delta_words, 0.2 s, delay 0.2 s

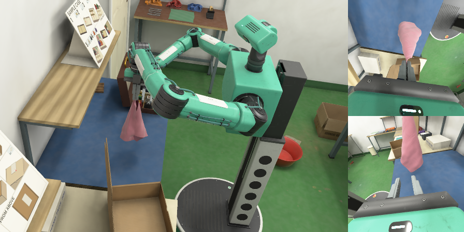R -13 1034 1464, -3 38 -93, -100 -1 3, 31. L -63 858 1228, -2 97 -25, 100 0 -5, 2. Base. Camera 2007, 8 61 79, 99 -13 0

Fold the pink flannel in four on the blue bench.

R right 7 down 2 near 6 cw 2 close 3 L left 3 ccw 9 open 1 B500500500
